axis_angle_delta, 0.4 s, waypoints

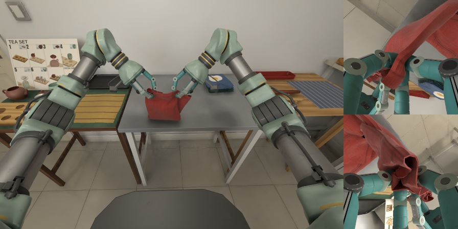R 582 -36 172, -14 63 -77, -40 67 62, 2, tips 0 -10 143, 8 3 143, -7 4 143. L 583 64 171, -14 -63 -77, 40 67 -62, 2, tips 0 10 143, 10 -3 143, -7 -2 142. Base. Camera 111 -2 485, 74 -2 -67, -3 -100 0

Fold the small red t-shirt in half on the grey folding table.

right position: 0.4 0.0 0.0; rotation: 0.01 1.00 -0.06 1.7; gripper: 1.9; thumb: 0.0 2.1 -1.4; index: -2.6 -1.4 -2.2; middle: 2.5 -1.4 -2.1
left position: 0.4 0.1 0.0; rotation: 0.03 1.00 0.01 2.4; gripper: 1.8; thumb: 0.0 -1.9 -1.2; index: -2.8 1.3 -2.2; middle: 2.5 1.2 -2.0
base: 0.0 0.0 0.0
